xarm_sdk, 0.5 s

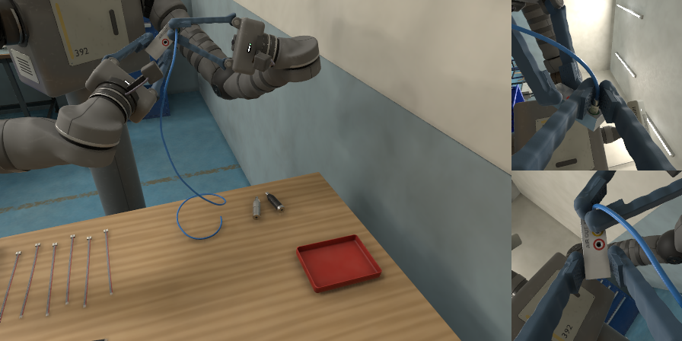R 432 -68 1197, -44 88 20, 57 45 -69, 27. L 464 -41 1235, -68 -69 24, 3 31 95, 1. Camera 989 -478 1397, -49 65 -59, 79 61 1
right.set_servo_cartesian([431.9, -68.3, 1196.7, -73.5, -44.0, 14.9])
right.set_gripper_position(186)
left.set_servo_cartesian([464.4, -41.4, 1234.8, 75.6, -10.8, -41.8])
left.set_gripper_position(8)

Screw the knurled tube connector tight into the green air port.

right.set_servo_cartesian([437.8, -63.1, 1188.4, -61.3, -54.5, 8.2])
right.set_gripper_position(1)
left.set_servo_cartesian([466.4, -39.6, 1233.2, 60.5, -10.5, -41.5])
left.set_gripper_position(1)
